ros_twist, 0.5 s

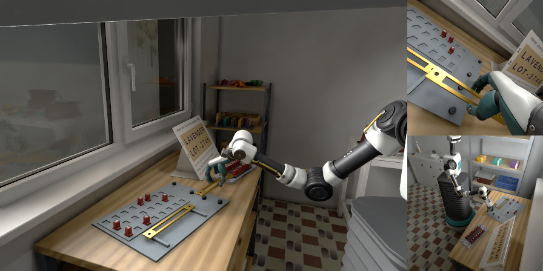R 562 -424 86, 0 1 -100, 87 -49 0, 32, tips 15 24 124, 23 70 125, 7 70 125, -10 42 56, -22 42 51. Base. Camera 516 577 544, 10 -96 -25, -99 -11 2

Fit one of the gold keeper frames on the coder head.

twist: {linear: {x: -0.089, y: -0.228, z: 0.003}, angular: {x: -0.01, y: 0.00, z: -0.02}}
gripper: {position: 0.017}
thumb: {thumb_x: 0.000, thumb_y: 0.000, thumb_z: 0.000}
index: {index_x: 0.000, index_y: 0.000, index_z: 0.000}
middle: {middle_x: 0.000, middle_y: 0.000, middle_z: 0.000}
ring: {ring_x: 0.000, ring_y: 0.000, ring_z: 0.000}
little: {little_x: 0.000, little_y: 0.000, little_z: 0.000}
cmd_vel: {linear: {x: 0.000, y: 0.000}, angular: {z: 0.000}}
